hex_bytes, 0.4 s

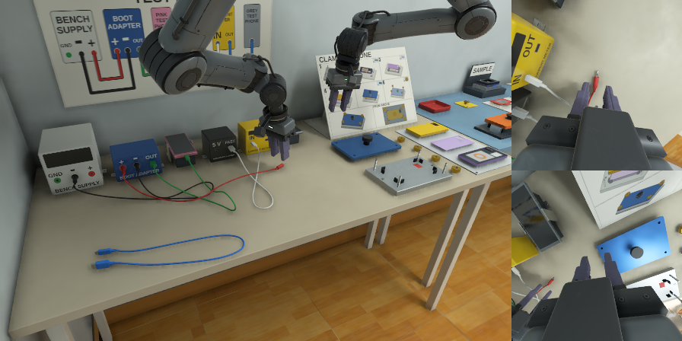R 269 395 1051, -3 99 17, 99 1 16, 29. L 78 487 902, 14 98 15, 72 0 -69, 29. Base. Camera 543, 1 52 85, 100 -1 0

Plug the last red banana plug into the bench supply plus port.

800800800800800800B157A27F0995800800800B1D800800800
